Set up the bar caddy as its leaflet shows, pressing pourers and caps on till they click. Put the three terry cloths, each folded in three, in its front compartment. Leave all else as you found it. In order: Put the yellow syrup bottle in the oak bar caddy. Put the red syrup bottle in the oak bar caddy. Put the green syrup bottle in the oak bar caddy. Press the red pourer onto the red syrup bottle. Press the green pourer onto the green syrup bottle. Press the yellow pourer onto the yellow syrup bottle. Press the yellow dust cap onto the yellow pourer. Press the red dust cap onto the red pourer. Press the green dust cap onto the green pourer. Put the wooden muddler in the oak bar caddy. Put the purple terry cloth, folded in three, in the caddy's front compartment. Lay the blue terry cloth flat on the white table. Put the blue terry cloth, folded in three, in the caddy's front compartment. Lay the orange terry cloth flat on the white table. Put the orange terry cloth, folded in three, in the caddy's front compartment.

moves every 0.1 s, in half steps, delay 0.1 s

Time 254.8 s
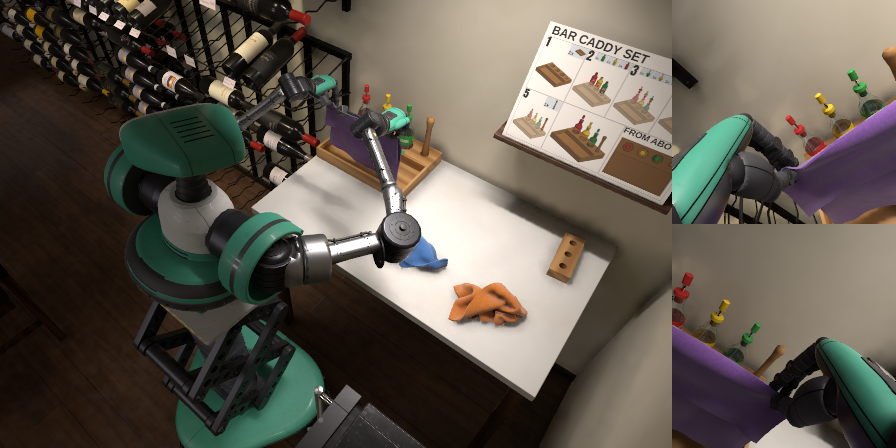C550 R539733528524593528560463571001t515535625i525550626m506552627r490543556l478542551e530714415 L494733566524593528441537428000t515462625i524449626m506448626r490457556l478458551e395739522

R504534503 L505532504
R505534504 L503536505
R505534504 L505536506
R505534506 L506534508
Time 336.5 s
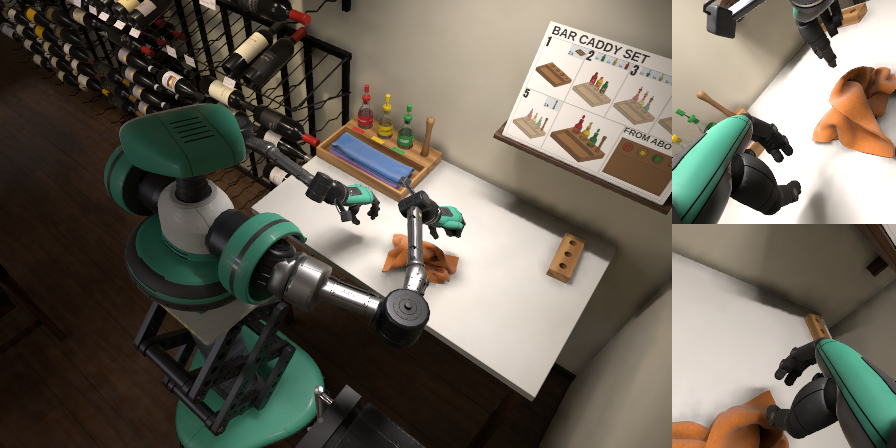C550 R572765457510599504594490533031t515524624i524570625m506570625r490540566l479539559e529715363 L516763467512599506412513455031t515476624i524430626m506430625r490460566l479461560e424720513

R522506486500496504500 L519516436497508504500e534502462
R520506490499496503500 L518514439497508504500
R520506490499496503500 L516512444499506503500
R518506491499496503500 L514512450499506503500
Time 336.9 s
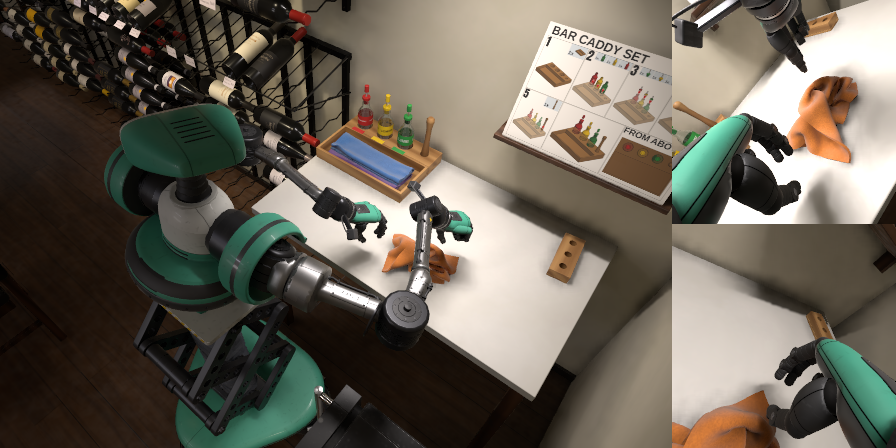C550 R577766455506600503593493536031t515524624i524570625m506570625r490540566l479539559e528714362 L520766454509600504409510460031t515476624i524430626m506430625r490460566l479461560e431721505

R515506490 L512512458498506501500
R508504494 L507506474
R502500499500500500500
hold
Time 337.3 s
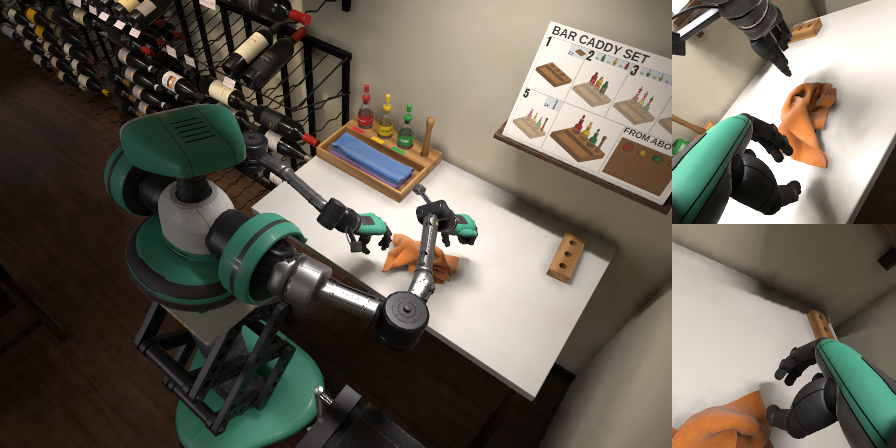C550 R580768453505600502593494538031t515524624i524570625m506570625r490540566l479539559e528714361 L522768446508600503408509462031t515476624i524430626m506430625r490460566l479461560e435723499

R498498501
L500500500
hold
hold
R500500500 L500500500
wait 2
R505504502499498503500t500499500 L504506503497492499500t500504500i500497500m500496500
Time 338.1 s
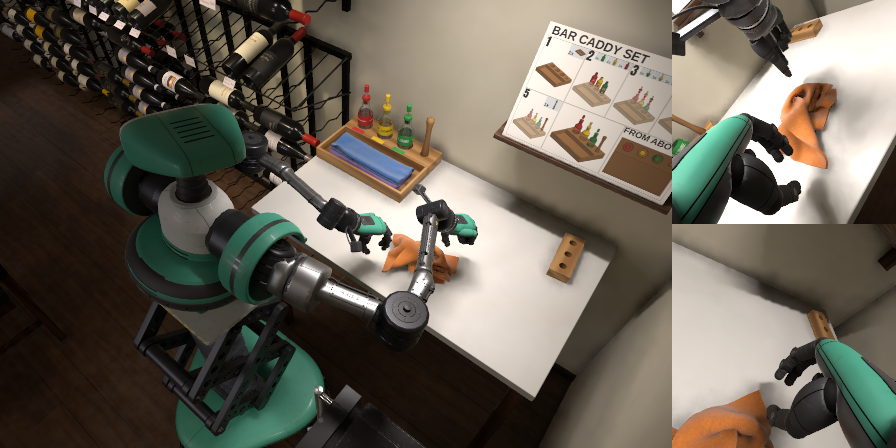C550 R580768453505600502593494538031t515524624i524570625m506570625r490540566l479539559e528714361 L522768447508600503408509462031t515476624i524430626m506430625r490460566l479461560e435723499

R512510501498498505500 L509510504492484497500
R515514503498498505500 L512516505489480497500
R515520503497498506500 L513520507490476494500
R513524502497498506500 L513524507489472492500
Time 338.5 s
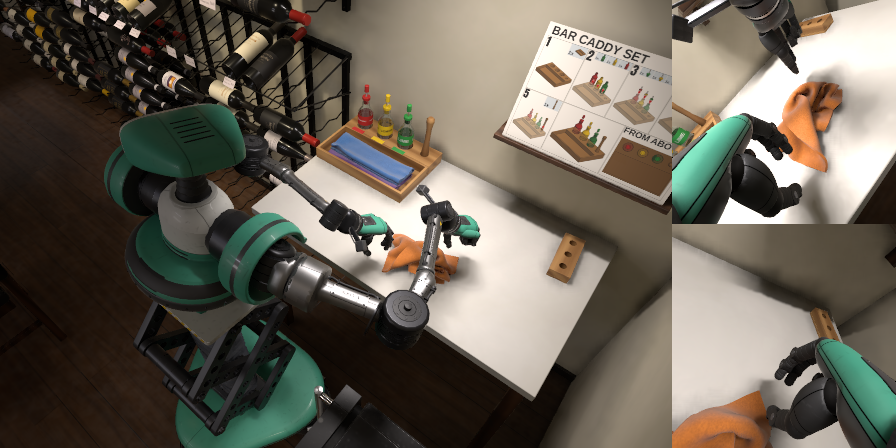C550 R581770453502600501592497539032t515523624i524570625m506570625r490540566l479539559e529715363 L524770447510600499412508454037t515479624i524427626m506427625r490460566l479461560e436725497

R512528501497496508500 L512528505487472493500e503516485
R508532503497496508500 L513532502488474495500
R505536502498498505500 L514532502490476494500
R500538500 L512534498493482495500
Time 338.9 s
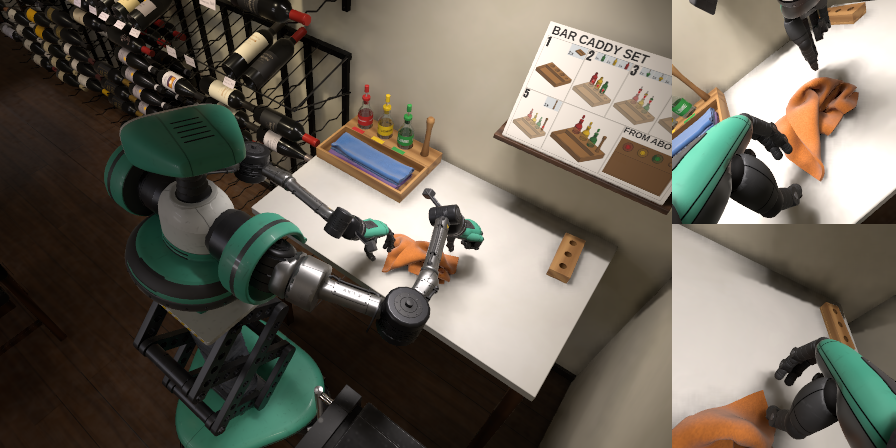C550 R584776454496600499591504541032t515523624i524570625m506570625r490540566l479539559e529717366 L527776448515599493423507436038t515479624i524427626m506427625r490460566l479461560e436729494

R499538498 L512534496495488496500e499528476
R497536499 L511534494496492497500e495534473
R497530499500500500500 L509530495496492497500e497528477
R497518499 L505518497
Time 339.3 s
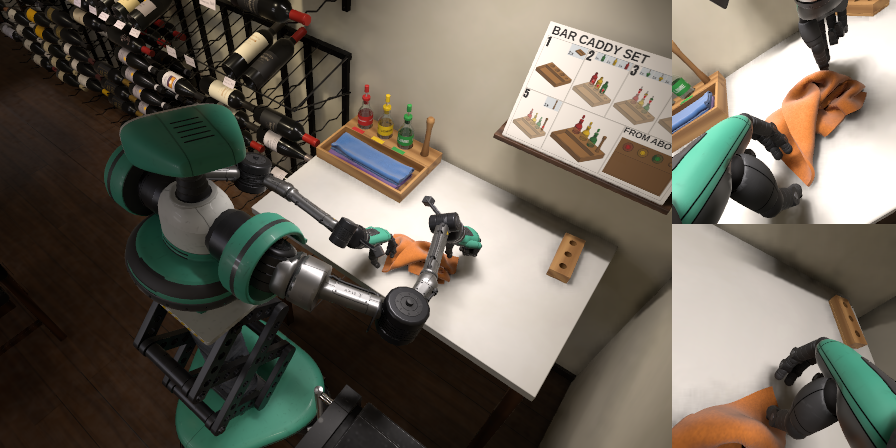C550 R584784454495600498591505541032t515523624i524570625m506570625r490540566l479539559e529719367 L530783447519598490430506428038t515479624i524427626m506427625r490460566l479461560e436735488

hold
hold
hold
hold
R500500500
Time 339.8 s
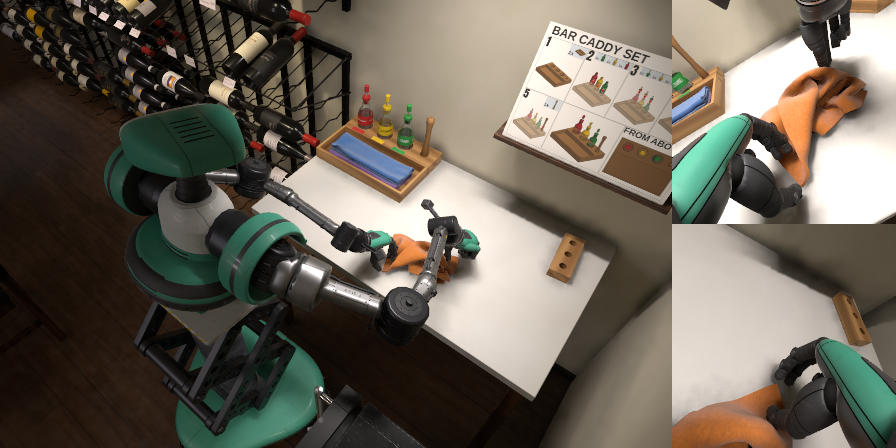C550 R584786453495600498591505541032t515523624i524570625m506570625r490540566l479539559e529720368 L530786447520598490432506427038t515479624i524427626m506427625r490460566l479461560e436736487

L498498501
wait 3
R500504500 L502504499
R500508500 L504510498
R499510498 L503512496
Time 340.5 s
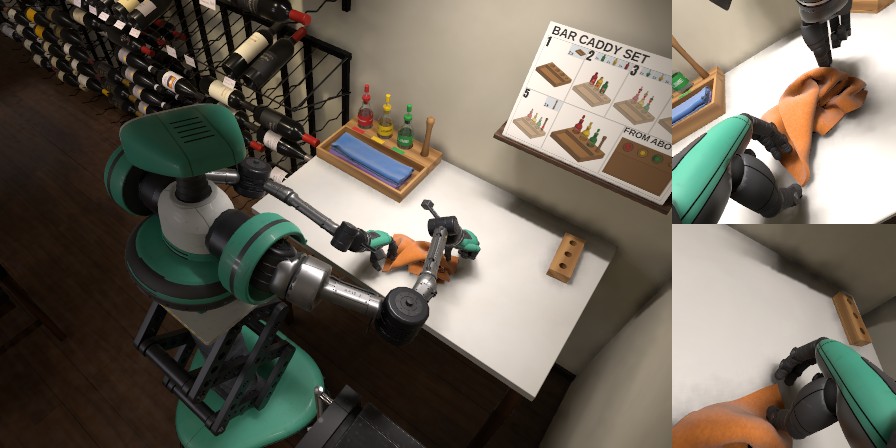C550 R584786454495600498591505541032t515523624i524570625m506570625r490540566l479539559e529720368 L530786447520598490432506427038t515479624i524427626m506427625r490460566l479461560e436736487

R499510498 L501512497
hold
L500502500
hold
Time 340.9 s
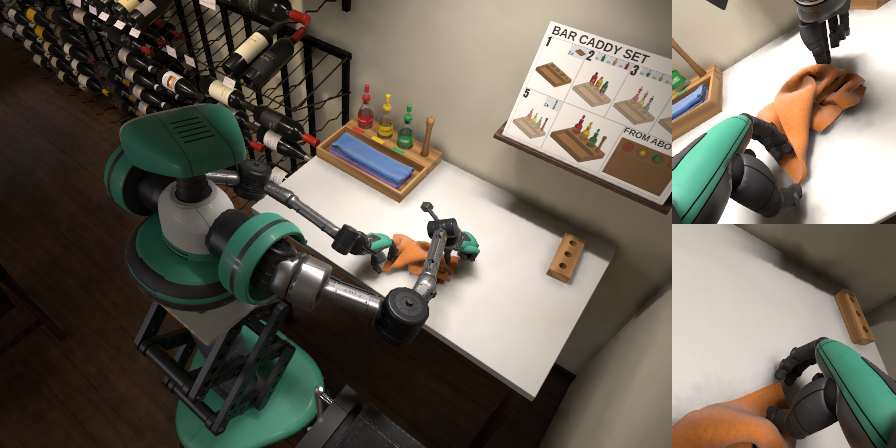C550 R584788453495600498591505541032t515523624i524570625m506570625r490540566l479539559e529721368 L531788447520598490432506427038t515479624i524427626m506427625r490460566l479461560e436737486

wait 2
R500502500 L502502499
R498504501 L502504499
R498506501 L500504500
R500506500 L500504500
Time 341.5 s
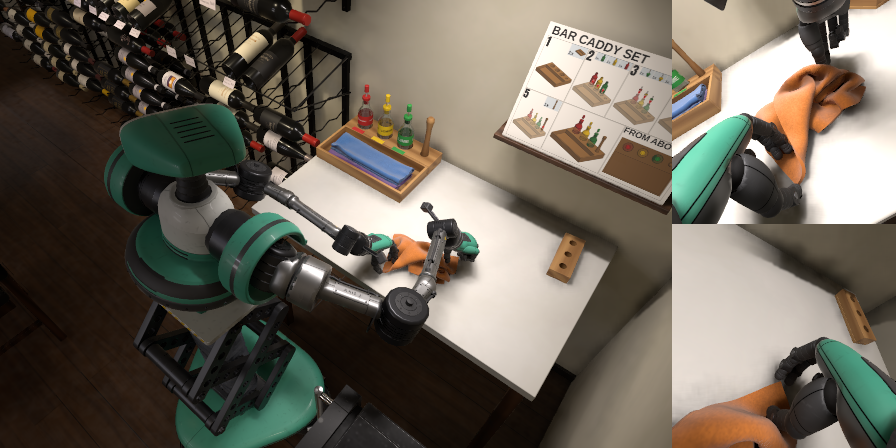C550 R583789454495600498591505541032t515523624i524570625m506570625r490540566l479539559e529721368 L531789446520598490432506427038t515479624i524427626m506427625r490460566l479461560e436737485

R499508498 L500506500
R499506498 L501506497
R499508498i500501500 L502506499
R500508500
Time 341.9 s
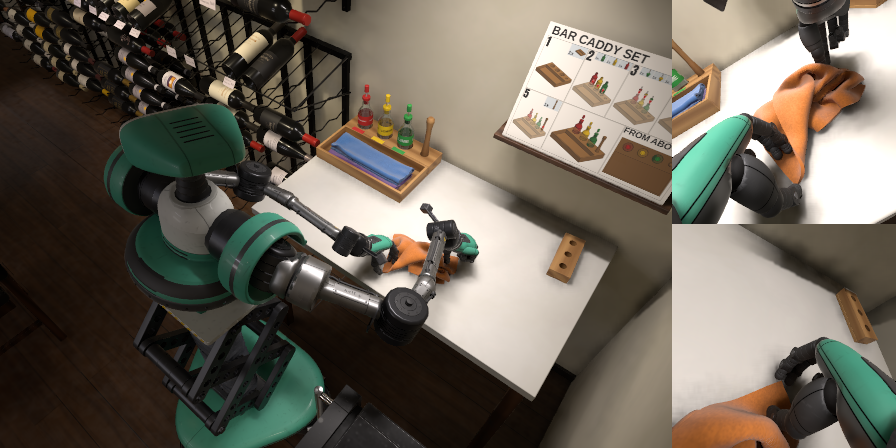C550 R583790453496600499591505541032t515523624i524570625m506570625r490540566l479539559e529721368 L531790446520598490432506427038t515479624i524427626m506427625r490460566l479461560e436738485

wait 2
Rt500505500i500496500m500496500 Lt500495500i500506499m500504500
L500506500
Ri500496500 Li500505500m500505500
Rt500505500i500495500m500496501 Lt500496500i500503500m500504500
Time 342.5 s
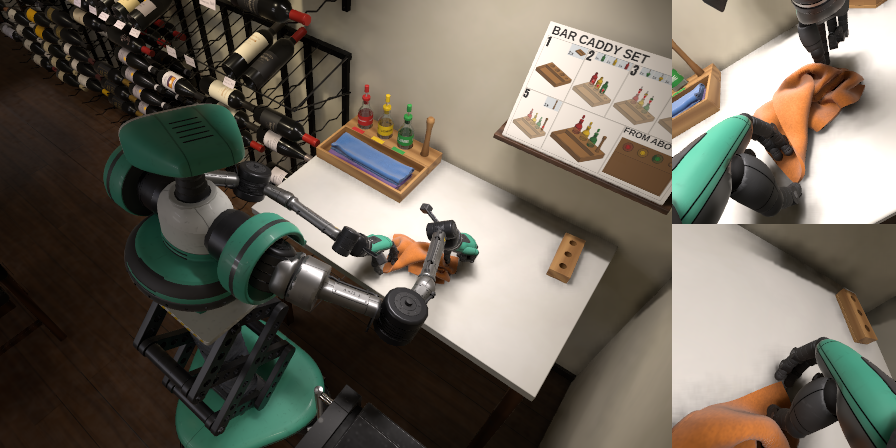C550 R583790454496600499591504541028t515525624i524568625m506567625r490540566l479539559e529721368 L531790446520597490432506427032t515477624i524431625m506429625r490460566l479461560e436738485

Rt500505500 Lt500496500i500504500m500504500
Rt500505500i500495500m500496500 Li500504500m500504500
Rt500506500i500495500m500495500 Lt500496500i500504500m500504500
Rt500506500i500495500m500495500 Lt500496500i500504500m500504500
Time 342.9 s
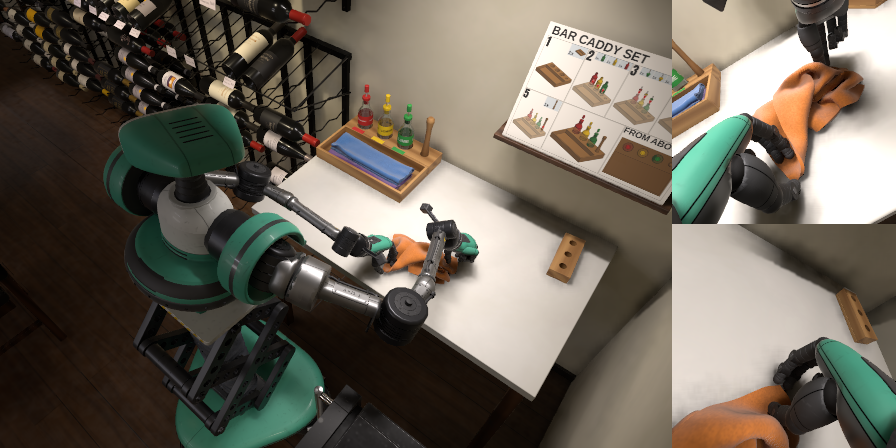C550 R583790454496600499591505541020t515528625i524563625m506563625r490540566l479539559e529721368 L531790446520597490432507427025t515474624i524436625m506433625r490460566l479461560e436738485

Rt500502499i500495500m500495500 Lt500496500i500504500m500504500
Ri500495500m500495500 L503506501t500496500i500504500m500504500
Rt500501499i500495500m500495500 Lt500496500i500504500m500504501
Ri500494500m500495500 Lt500496500i500505500
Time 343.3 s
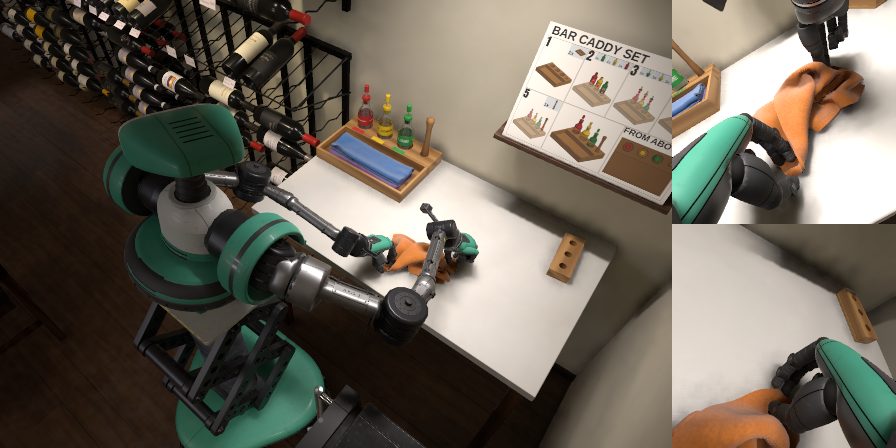C550 R583790453495600498591505541013t515529625i524557626m506557625r490540566l479539559e529721368 L531790446520597490432507427016t515470624i524441625m506437624r490460566l479461560e436738485

Rt500501500i500494500m500495500 Lt500496500i500505500m500504501
Ri500494499m500495500 Lt500496500i500505500m500499500
Ri500494499m500494500 L499508498t500495500i500505500
Rt501509498i499495498m500497498 Lt500494500i500506500
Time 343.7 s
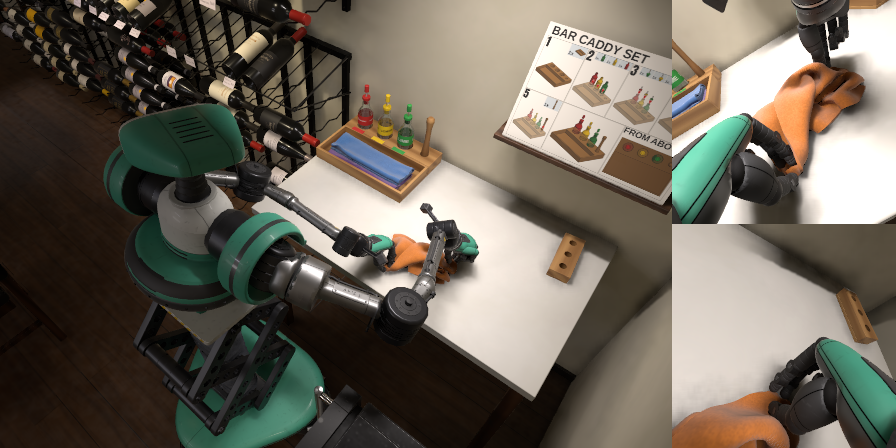C550 R583790454495600499591505541007t515529624i524550626m506551626r490540566l479539559e529722368 L532790446520597490432507427009t515466625i524446626m507439625r490460566l479461560e436738485

Rt502525492i496490496m499491494r500501498l500500498 L500506500t500494500i500506499
Rt505538483i494485492m498485489r500500497 Lt500493499i499506498m500499501
R502508499t506541480i494484491m498484490r500500497l501500497 Lt500489496i498507497m500504499l500500499
Rr500500497 Lt502473489i495515494m499511496r500500498l500500497
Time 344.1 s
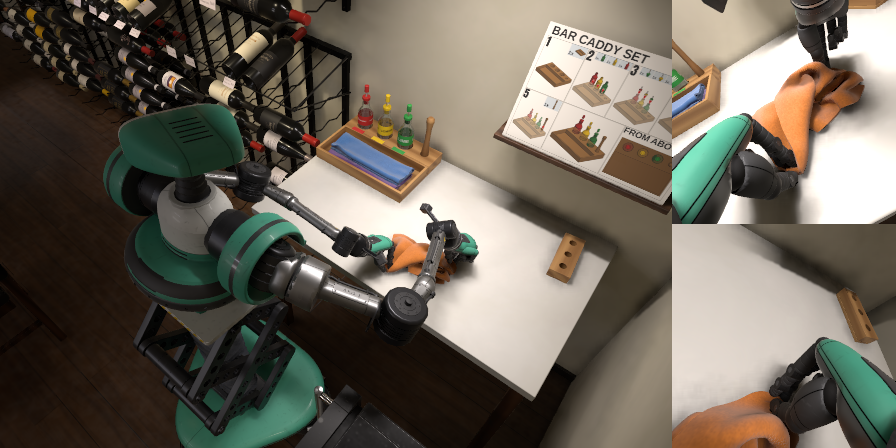C550 R583790453495600498591505541000t514532624i523546624m507547623r490540564l479539558e529722368 L531790446520597490432507427006t515464626i525448626m507437625r490460566l479461560e436738485

Ri494484491m498484490r500500497l501500498 Lt505461479i492521490m499518492r500500497l501500497
Rt506538480m498482489r500500497l500500498 Lt506459477i490522489m499517492r500500497
Rt506530483r500500497l500500498 Lr500500497l501499497
Rr500500497l500500498 Lt508470482r500500497
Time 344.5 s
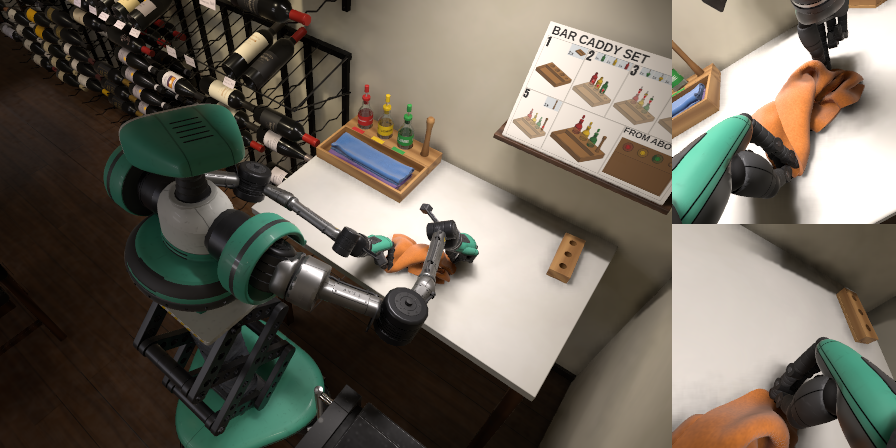C550 R583790453495600499591505541000t514542621i522543623m506544623r490540561l479539555e529722368 L531790446520597490432507427000t512451621i525452625m507444623r490460563l479461557e436738485

R500508500t506531483r500501497l500501498 L501506502t506476484i495512493r500500497l500500498
Rl500501498 Lr500500497l500500498
Ll500500498
Rr499501499l500501499 Li495513493r500499497l500499498
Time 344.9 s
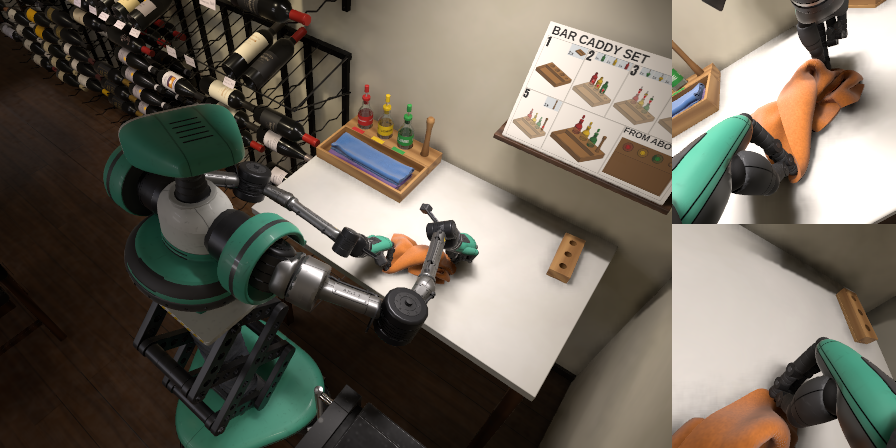C550 R583790453496600499591505541000t514543621i523544623m506544623r490541558l479540552e529722368 L531790446520597490432507427000t514447619i522458623m507443623r490460560l479460554e436738485

Ll500499498
Rr500501499l500501499
Rm498485490r500501499 Lr500499499l500499499
Rr500502499
Lr499499499
Lr499499499
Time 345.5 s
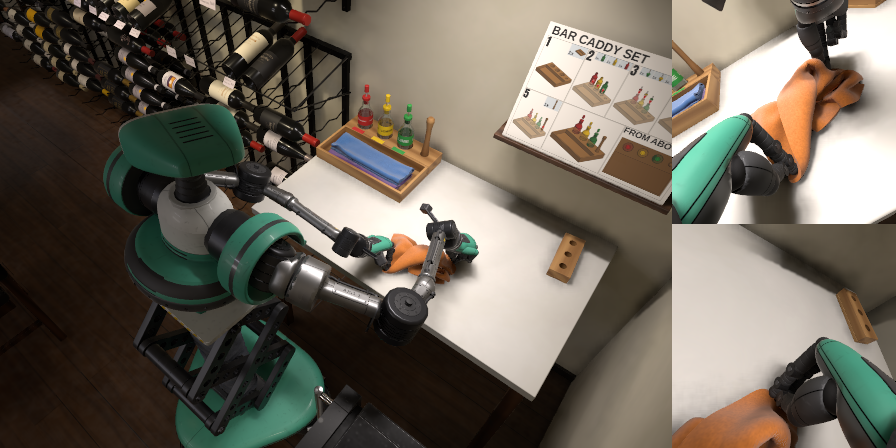C550 R583790454496600499591505541000t514544621i523544623m506543623r490543556l478542551e529722368 L531790446520597490432507427000t514447619i522457623m507443623r490458556l478458551e436738485

Lr499498499
R500506500 L502504504
R500500500 L502496504
R500492500 L501490506
R500484500 L501482506
R500478500 L499478507t505482490i496511494m498511495
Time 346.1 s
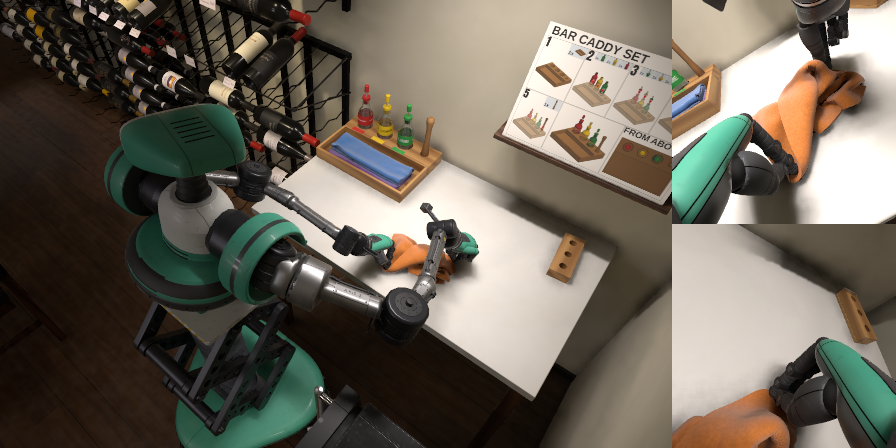C550 R583789454495600498591505541000t515544621i523544624m506543623r490543556l478542551e529721368 L531789447520598490432506427000t514447619i522457623m507442623r489457556l478458551e436738485

R500476500 L498476505t504489495i497507497m498508497r500499499l500499499
R500478500 L498478505t504491496i498506497m499507497
R500480500 L500482504t505486493i498509496m500509496
R500486500 L500488504t507482490i499508495m500511494l500501500
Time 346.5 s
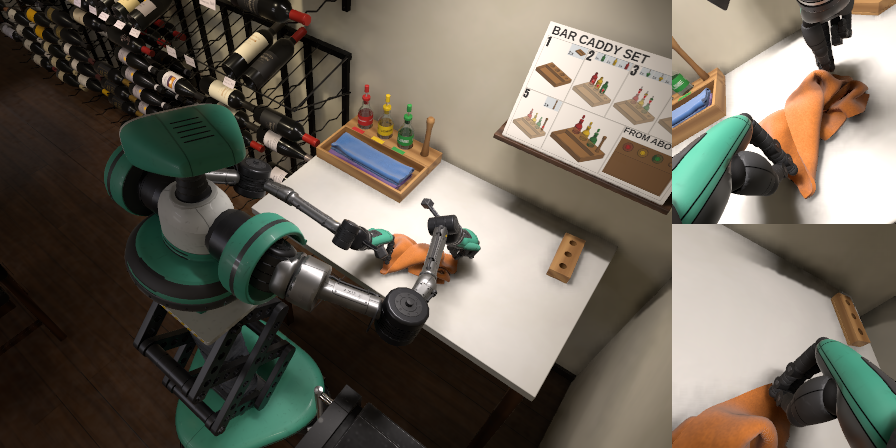C550 R583784453495600498591505541000t515544621i523544624m506543623r490543556l478542551e529720367 L531784448520598490432506427000t512448620i522457623m505442624r490456555l478457550e436736487

Ri495487492m499489490 Lt506479488i497509495m500513494r500500501
L500498500t508477486i498511493m500515493l501501501
Lt508478487i500510495m500514493r500500499l501500500
Rt504522488i496489494m499491493r500501498l500501499 Lt505485492i500505498m499510495r500499498l500499498
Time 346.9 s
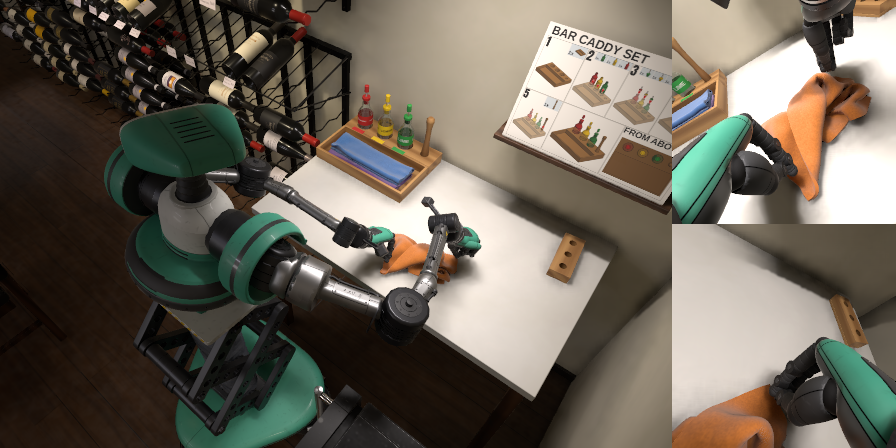C550 R584783453495600498591505541000t515545621i523546624m505545623r490543556l478542551e529719367 L531783448520598490432506427000t512446619i521458622m506441624r490456556l478458551e436736487

Rt503517490i498493496m500494495r500500499 L500498500500504500500t504489493i501502499m499507496r500500499l500499499
R498500501500498500500t501502497i501505500m500507500r500499502l500499501 L499496498503510501500t502506500i503491502m500498499r500502504l500500502
R497500499500494500500t499483502i503518503m500519503r500498506l502496506 L499496498503518501500t500525504i503476504m500488502r500504508l501503507
R499500498499494498500t499475504i501523503m501524505r500498507l502496507 L501496497502522504500t500531505i504474504m500485503r500503510l501503509
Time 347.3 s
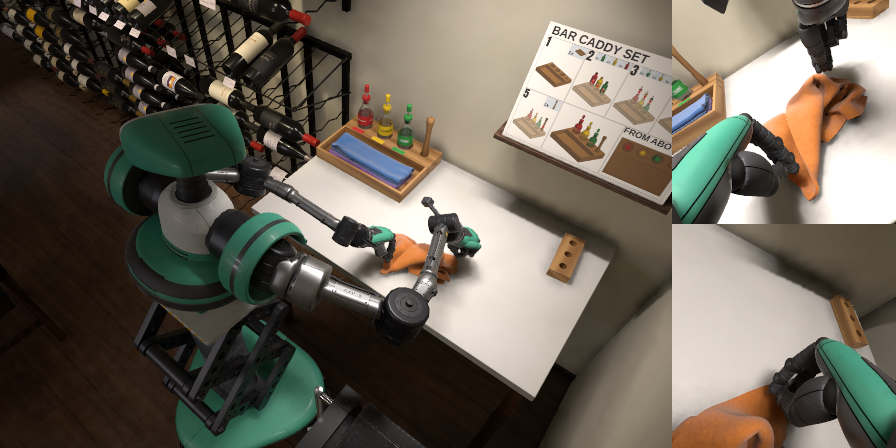C550 R583783454495600498591505542000t515546619i525550624m504548622r490542556l478542551e529719367 L531783448519598490428507431000t513448618i523455623m505440624r490458557l478458551e436736488

R499500498501494497500t498478504i500517501m500518503l501499507 L501494497502522504500t500527504m500489502
R499500498502492499500i499509500m501509501 L501494497504524503500t500513501i500490500r500500504l501501504e496488518
R499500498502492499500t500497500i499503499r500500502 L501494497504526503500i498495499
R499500498501492497500i499501500m501501500r500500502l500500501 L501494497502528504500t501502501
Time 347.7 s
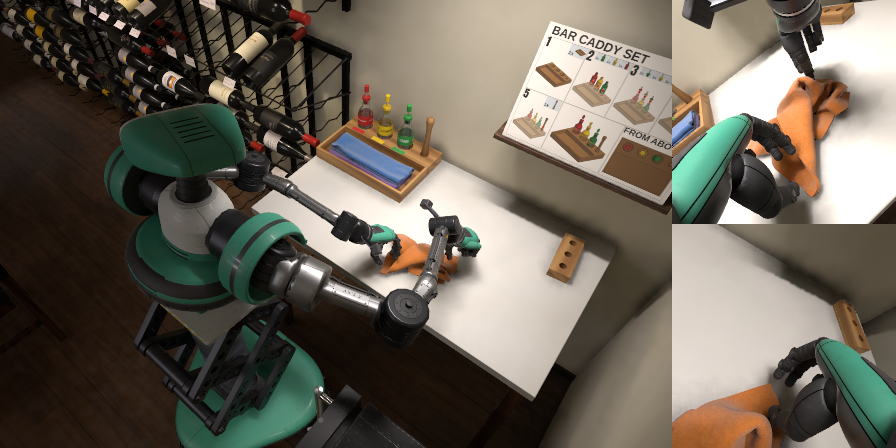C550 R583783453496600498588504547032t513523623i525570626m505570626r490541563l479539559e529719366 L532782448515598490417507444034t513477623i527430626m505427626r490460566l479461559e435734491

R499500498501492497500t501500501r500500502 L501496497502530504500
R499500498502492499500r500500502 L501494497504532503500i499500500m501501499
R499502498502490499500t501501501i499499499m501499499 L503494496504532503500
R499502498501490497500r500499501 L503496496504532503500t501499500i499500500
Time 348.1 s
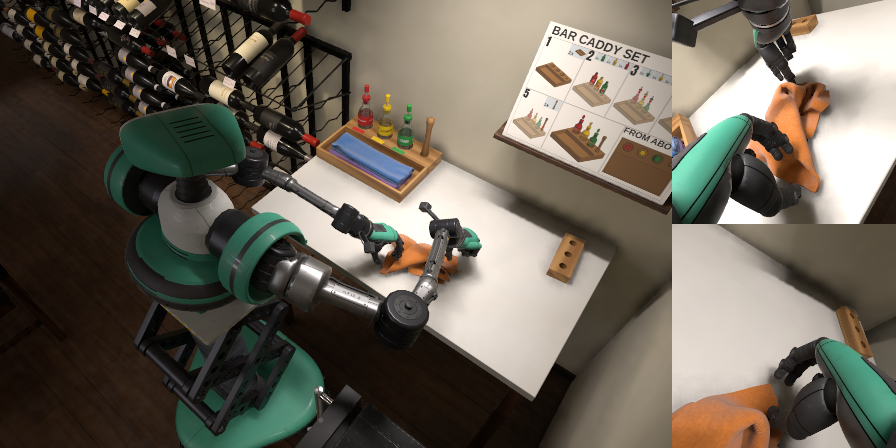C550 R583784453498600499585502552033t514523624i524571626m506571626r490541565l479539559e529718365 L532781447510599489407505464036t514479624i525428625m506428626r490460566l479461560e434732494

R499500498501490497500 L500498496504534503500e498486514
R497500499501490497500 L500496496504534503500
R497500499502490499500 L500498496504534503500
R497502499500490500500 L502498495504534503500
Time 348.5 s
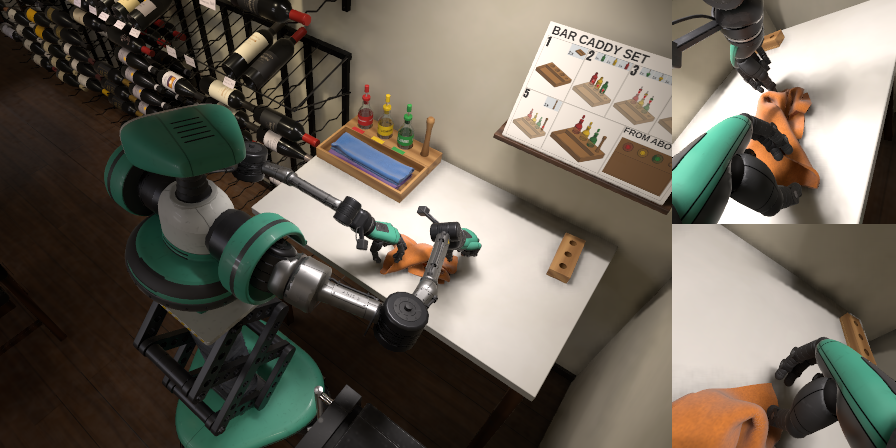C550 R583784453500600500581500559031t515524625i524570625m507570625r490540566l479539559e528718363 L532780446505599490401504488035t515478624i524428625m506428625r490460566l479461560e434730497

R499502498500492500500 L502500495504536500500
R499502498502492499500 L501500493504536500500
R498500496502490499500 L500500496504536500500
R496500497501490497500 L499500494503536501500
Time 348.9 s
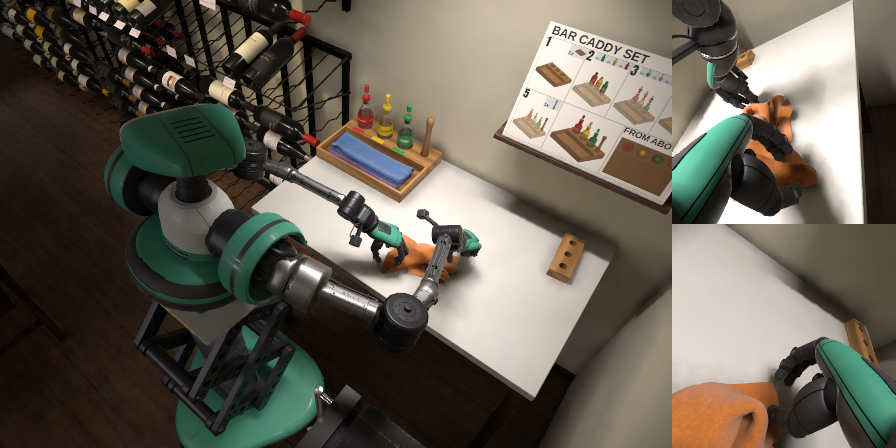C550 R583784452500600500577500564031t515524625i524570625m507570625r490540566l479539559e528717362 L532781445502600493401503514035t515478624i524428625m506428625r490460566l479461560e434729497

R496502497501492497500 L500502496504534500500
R497502499502492499500 L501502493504534500500e506492495
R499502498500490500500 L499502494504534500500
R499502498500490500500 L499502494504532500500
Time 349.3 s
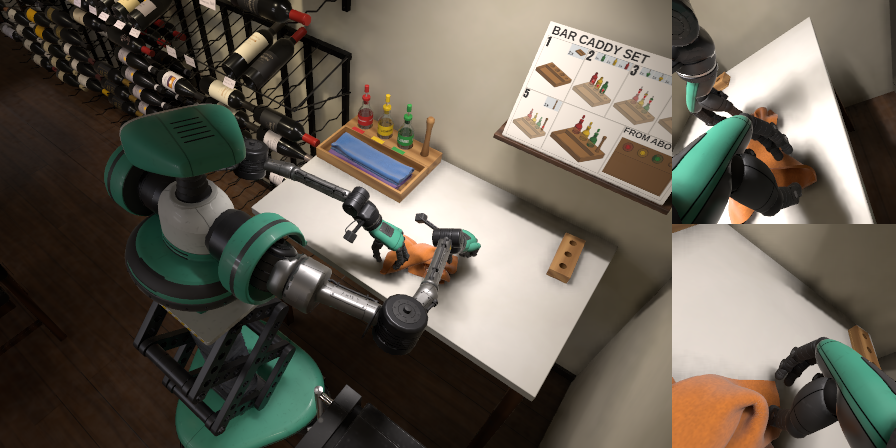C550 R582785452501600501572499569031t515524625i524570625m507570625r490540566l479539559e527717361 L532781444501600496408502539035t515478624i524428625m506428625r490460566l479461560e435728497

R497502499502492499500 L500502496504530500500
R497502499502492499500 L500502496504530500500
R497502499 L500504496503530501500
R499504498500496500500 L499506498503528501500
